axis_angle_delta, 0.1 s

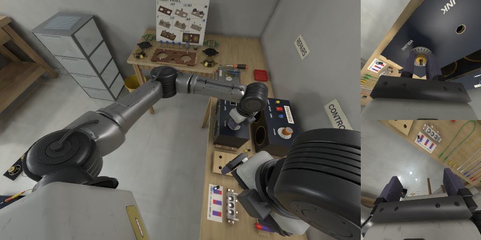R 319 -7 350, 0 0 -100, 0 -100 0, 94. L 556 164 148, 0 0 -100, 100 -10 0, 27. Base. Camera 196 57 653, 27 43 -86, 84 -54 0

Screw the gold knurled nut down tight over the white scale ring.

right position: 0.0 0.0 0.0
left position: 0.0 0.0 0.0; rotation: 0.01 0.10 -0.99 0.2; gripper: 0.0
